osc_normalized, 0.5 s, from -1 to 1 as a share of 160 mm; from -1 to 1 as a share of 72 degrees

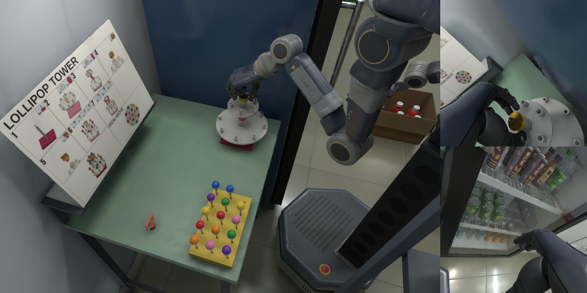R 201 -199 810, 0 0 -100, 100 0 0, 96, tips 15 -12 123, 21 106 124, 4 106 125, -13 107 122, -28 104 102. L 421 252 984, 0 0 -100, -87 -50 0, 36, tips 15 -21 125, 24 -72 125, 6 -72 125, -10 -40 64, -22 -39 59. Base. Camera -102 799 1652, 48 -41 -78, -66 -75 -1

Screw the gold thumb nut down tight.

[0.000, 0.000, 0.000, 0.000, 0.000, 0.000, -1.00, 0.000, 0.000, 0.000, 0.000, 0.000, 0.000, 0.000, 0.000, 0.000, 0.000, 0.000, 0.000, 0.000, 0.000, 0.000, 0.001, 0.000, -0.003, 0.000, 0.000, 0.000, 0.50, 0.001, -0.037, 0.000, 0.000, 0.028, 0.000, 0.006, 0.032, 0.000, 0.000, -0.006, 0.011, 0.000, 0.000, 0.000, 0.000, 0.000, 0.000]
